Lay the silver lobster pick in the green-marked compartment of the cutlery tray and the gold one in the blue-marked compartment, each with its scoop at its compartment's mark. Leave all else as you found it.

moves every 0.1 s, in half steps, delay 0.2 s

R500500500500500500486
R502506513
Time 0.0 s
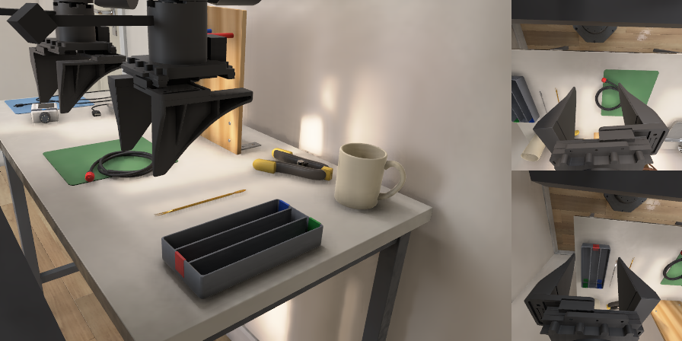C523 R469542345500600500436500577075 L419546405500600499437501577075

R503514529500500500477
R506524554
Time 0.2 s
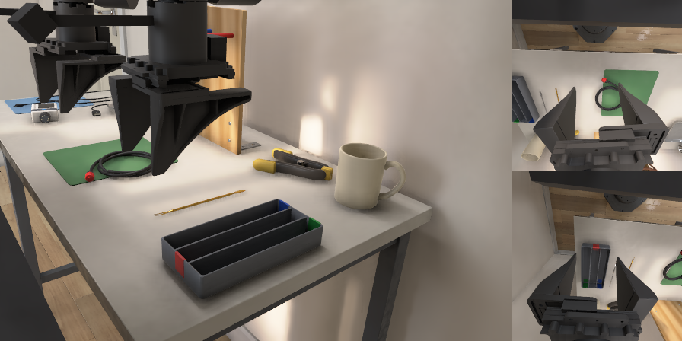C523 R469543346500600500436500577061 L419546405500600499437501577075

R510536579500500500486
R513544596
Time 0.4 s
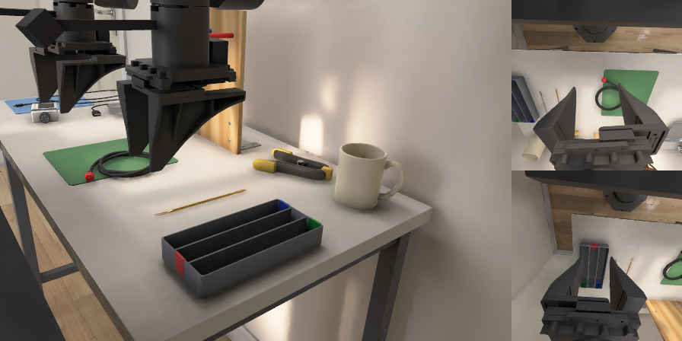C523 R470544350500600500436500577048 L419546405500600499437501577075

R512546600500502498486
R512546600
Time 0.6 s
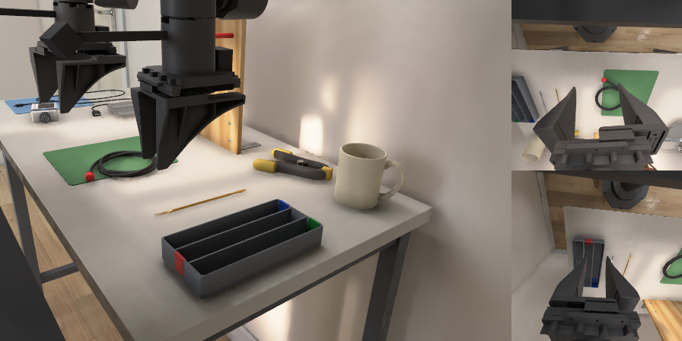C523 R471549359500600500435500576034 L419546405500600499437501577075

R512546600
R512548602
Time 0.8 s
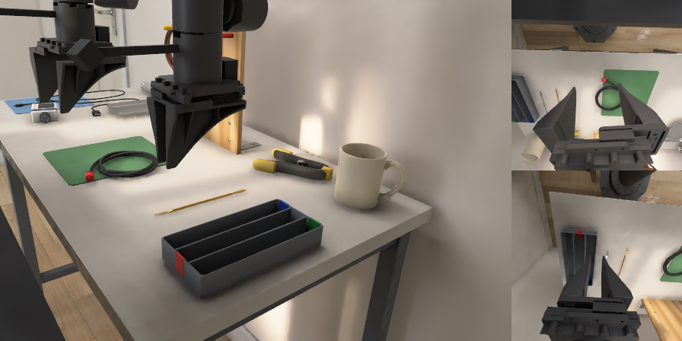C523 R472553368500600501437500578020 L419546405500600499437501577075

R512550602
R512550600
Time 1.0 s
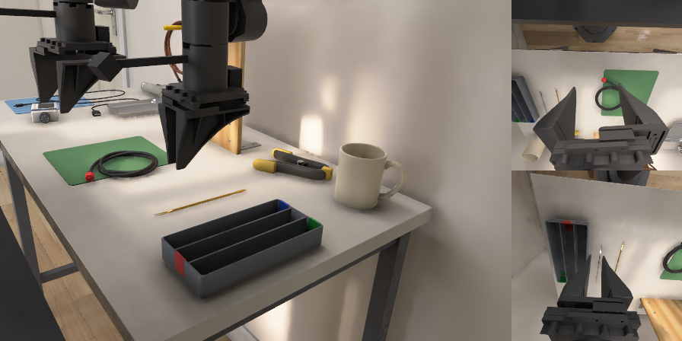C523 R473557378500600501437500578020 L419546405500600499437501577075

R512550600
R513558588
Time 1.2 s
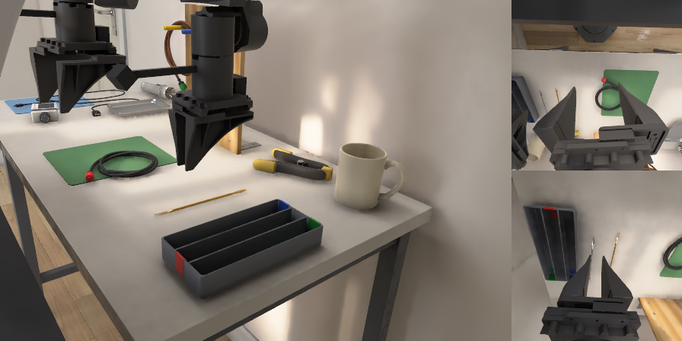C523 R474562388500600501437499578020 L419546405500600499437501577075

R510568571498502498500
R506566546
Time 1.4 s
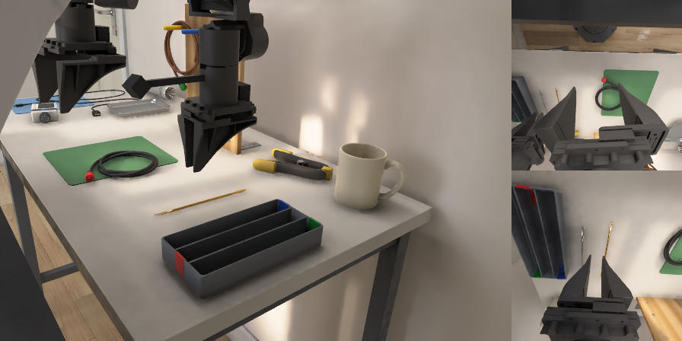C523 R476567397500600501437499578020 L419546405500600499437501577075

R504552523
R503534509
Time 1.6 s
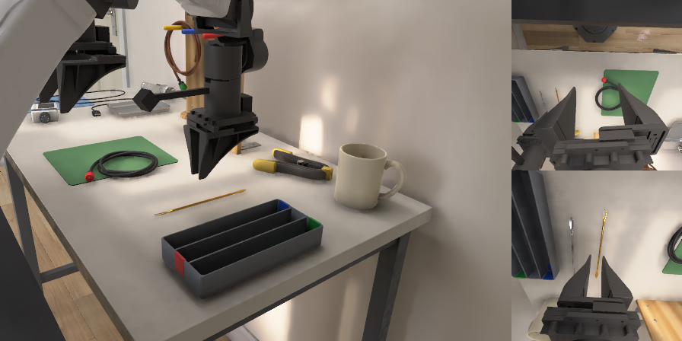C523 R476573402501600501437500578020 L419546405500600499437501577075

R502518502
R500510500
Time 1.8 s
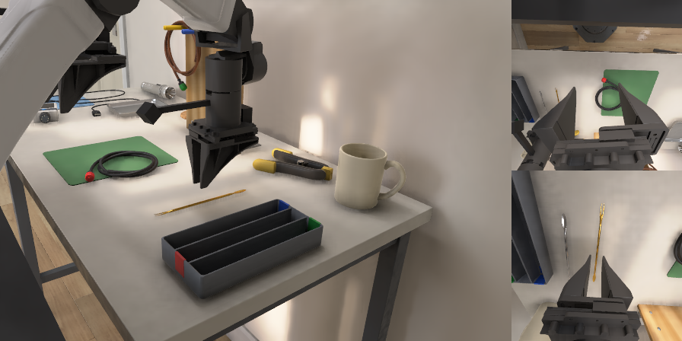C523 R477577403501600500438500578020 L419546405500600499437501577075

hold
R500504500
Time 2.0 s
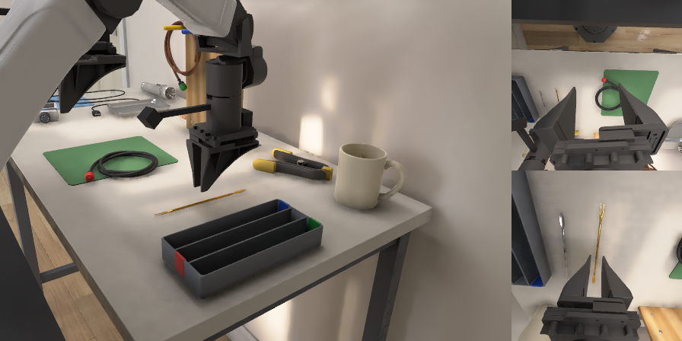C523 R477577403501600501438500578020 L419546405500600499437501577075

hold
hold
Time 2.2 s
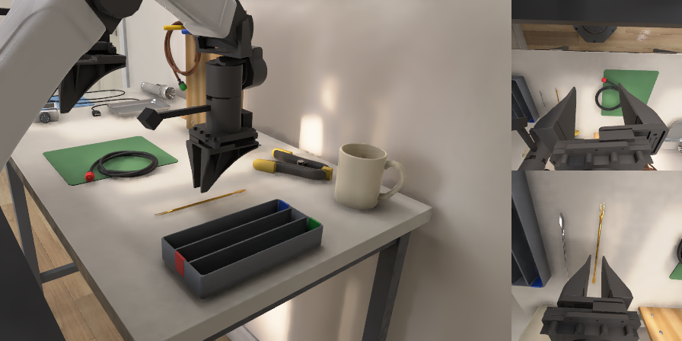C523 R476578403501600500437500578020 L419546405500600499437501577075

R500514500
R500536500
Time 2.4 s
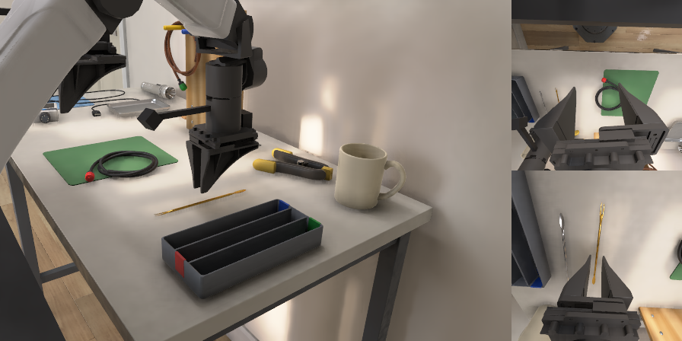C523 R476578403501600500437500578020 L419546405500600499437501577075

R500544500
R500538500
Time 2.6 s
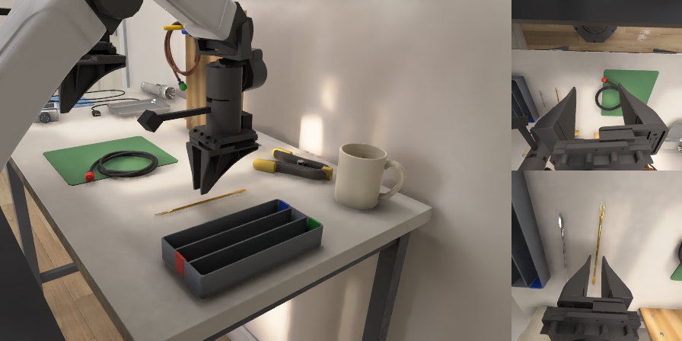C523 R476580403501600500437500578020 L419546405500600499437501577075

R500524500500500500500
R500512500
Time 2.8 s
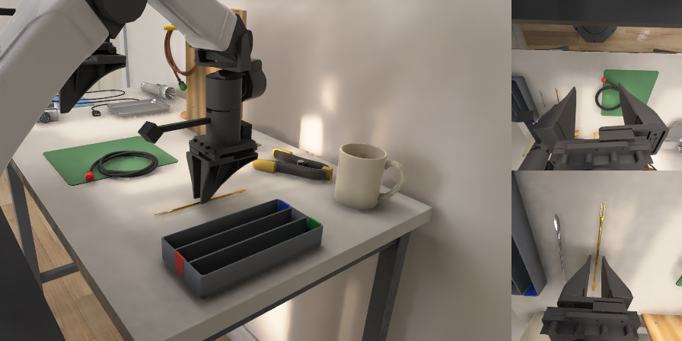C523 R476584403501600500437500578020 L419546405500600499437501577075

R500512500500500500480
hold
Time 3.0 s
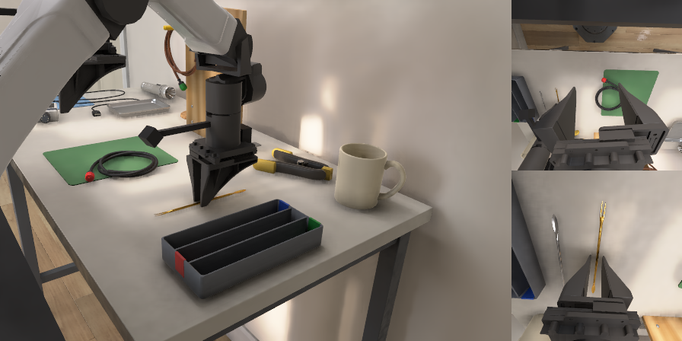C523 R476584403501600501437500578020 L419546405500600499437501577075

hold
hold
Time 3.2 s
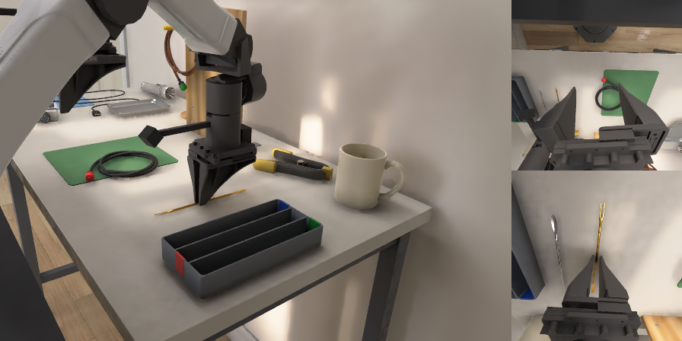C523 R476584403500600501437499578003 L419546405500600499437501577075

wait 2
R502496498
R502478498
R502452500
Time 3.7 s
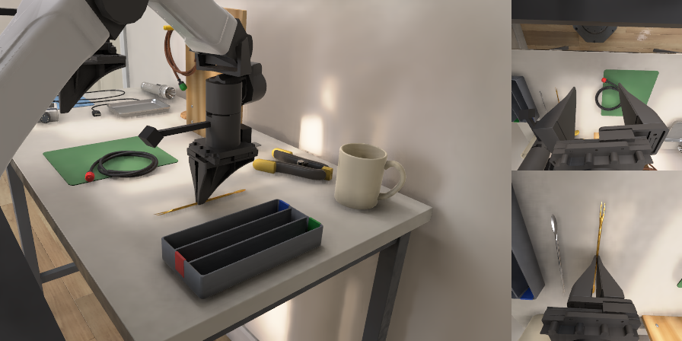C523 R476584403500600501437499578002 L419546405500600499437501577075

R505430497
R515426474
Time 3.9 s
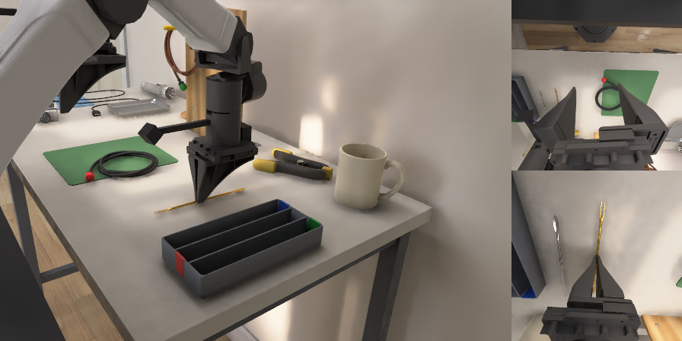C523 R476581403500600500437500578002 L419546405500600499437501577075

R526438444
R542460416498498500500
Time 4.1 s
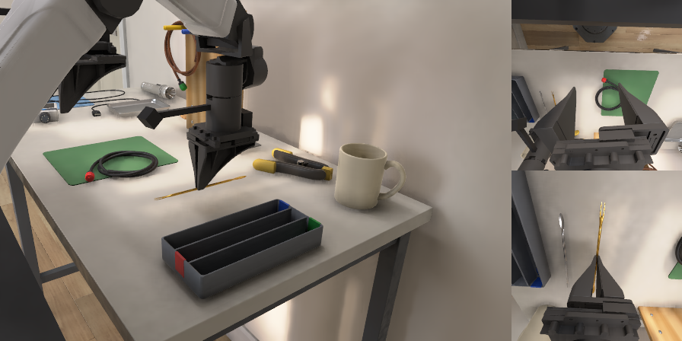C523 R477573401500600501437500578002 L419546405500600499437501577075

R549484399
R552500394498498500500
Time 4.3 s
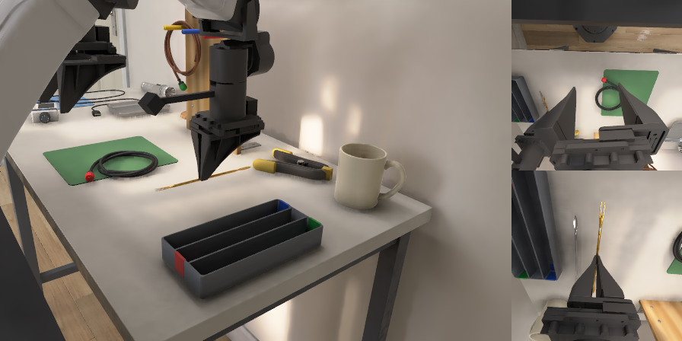C523 R481569394501600501437500578002 L419546405500600499437501577075

R548510401
R535518431500498500500
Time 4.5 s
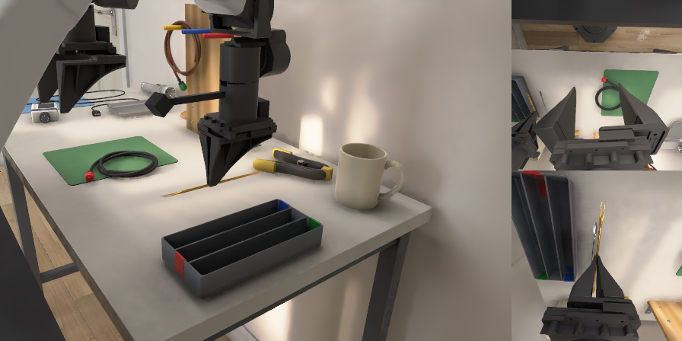C523 R486569384501600500437500577002 L419546405500600499437501577075

R522522459
R511518484
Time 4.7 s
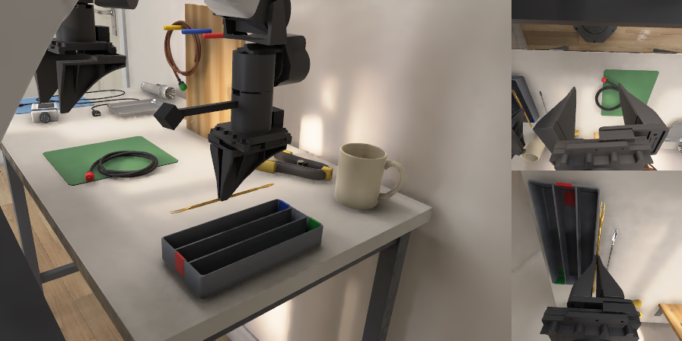C523 R489570377500600500436500577002 L419546405500600499437501577075

R505512495
hold
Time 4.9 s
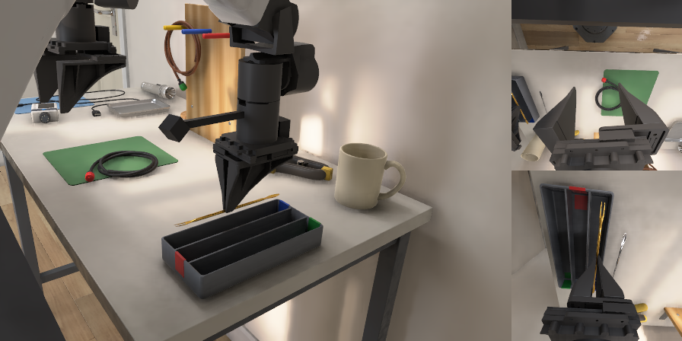C523 R491572375501600500436500577002 L419546405500600499437501577075

hold
hold
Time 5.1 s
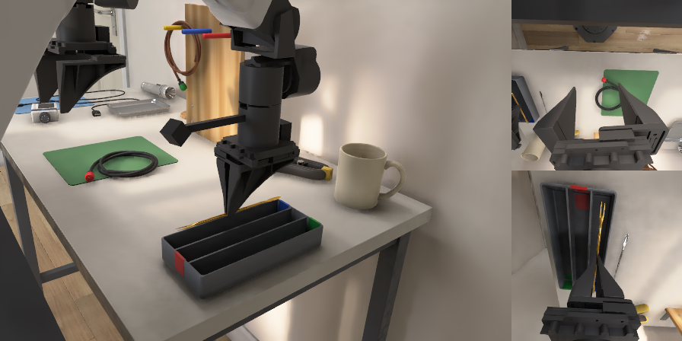C523 R491573374501600500436501577002 L419546405500600499437501577075

R498514498
R498530498
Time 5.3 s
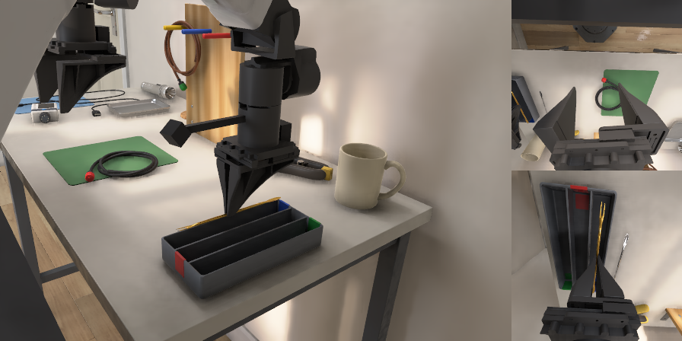C523 R491573374501600500436501577002 L419546405500600499437501577075

R498546498
R500552498
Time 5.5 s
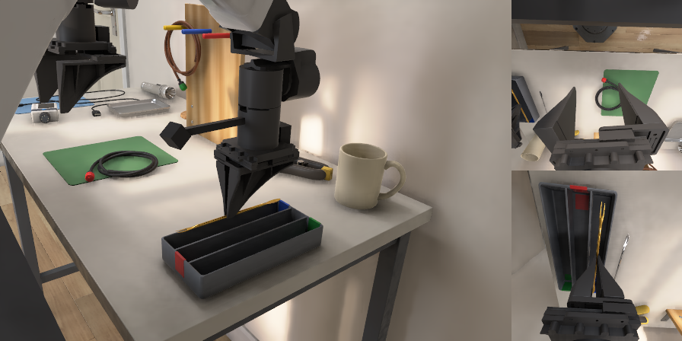C523 R491575374501600500436501577002 L419546405500600499437501577075

R500544500
R500530500500500500510
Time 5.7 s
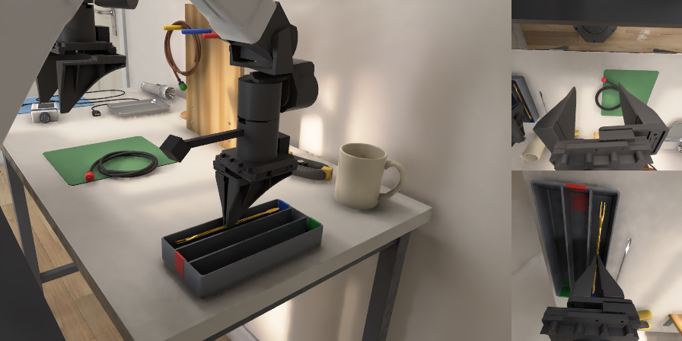C523 R491580374501600500436501577002 L419546405500600499437501577075

R500516500500500500506
hold
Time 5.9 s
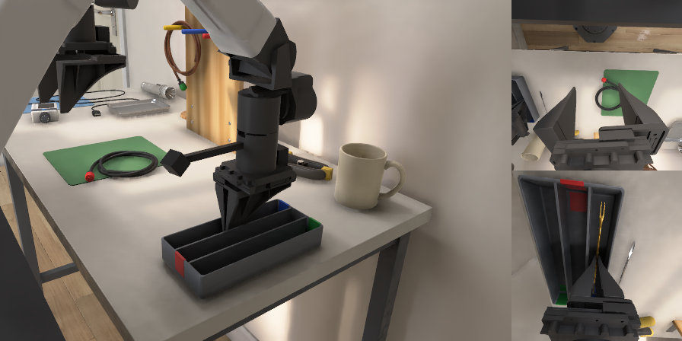C523 R491583374501600500436501577004 L419546405500600499437501577075

hold
hold
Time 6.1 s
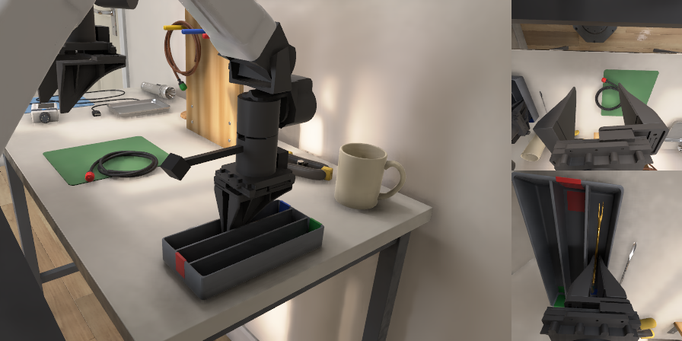C523 R491583374501600500436501577007 L419546405500600499437501577075

hold
R500492500
R500476500
R502452500
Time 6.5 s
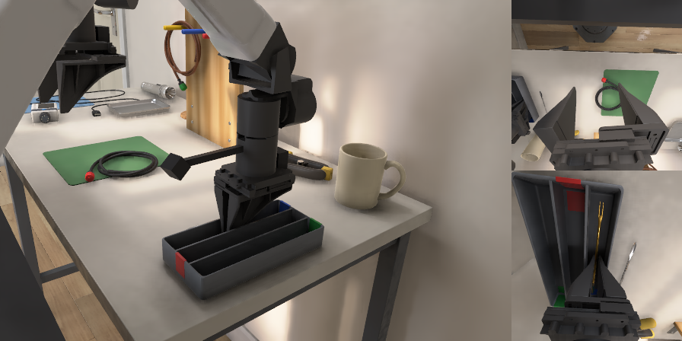C523 R490583374501600500436501577007 L419546405500600499437501577075

R504436503500496498500
R503440509500480498500
